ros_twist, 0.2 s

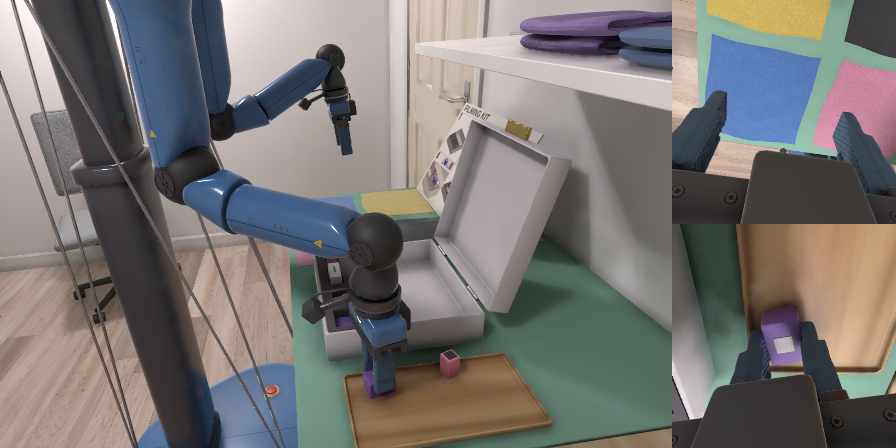R 319 -388 35, 0 0 -100, 21 -98 0, 30. L 371 290 203, 10 0 -99, 0 -100 0, 94. Base. Camera 228 -870 517, 8 90 -43, 99 -12 -6

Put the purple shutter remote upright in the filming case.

right_twist: {linear: {x: 0.000, y: 0.000, z: 0.008}, angular: {x: 0.00, y: 0.00, z: 0.00}}
right_gripper: {position: 0.025}
left_twist: {linear: {x: 0.000, y: 0.000, z: 0.000}, angular: {x: 0.00, y: 0.00, z: 0.00}}
left_gripper: {position: 0.094}
cmd_vel: {linear: {x: 0.000, y: 0.000}, angular: {z: 0.00}}
